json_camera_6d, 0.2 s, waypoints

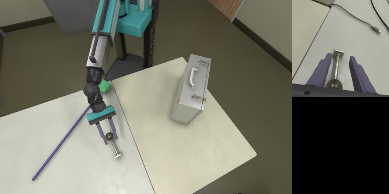R -179 218 686, 28 93 23, -85 35 -39, 44. Camera 825, 2 -47 -88
{"arm": {"position": [-0.179, 0.218, 0.686], "rotation": [0.442, 0.085, -0.893, -0.852, 0.349, -0.389], "gripper": 0.044}}

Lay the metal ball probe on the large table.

{"arm": {"position": [-0.184, 0.195, 0.666], "rotation": [0.442, 0.084, -0.893, -0.852, 0.350, -0.389], "gripper": 0.044}}
